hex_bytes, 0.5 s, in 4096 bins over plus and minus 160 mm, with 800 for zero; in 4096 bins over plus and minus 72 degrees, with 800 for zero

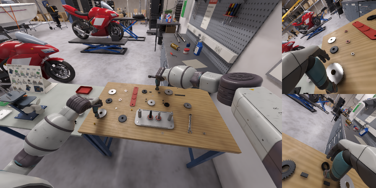R 172 625 757, 1 100 0, 22 -1 97, 46, tips 21 25 153, 33 91 155, 9 92 154. L -337 618 448, 0 100 1, 17 1 -99, 98, tips 21 1 153, 34 -117 154, 9 -118 154. Base. Camera 670, 0 70 72, 100 0 0

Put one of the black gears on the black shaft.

7FB8019218008008009D78008008008008008008008008008008008008008008002C6800800800800800800800800800800800800
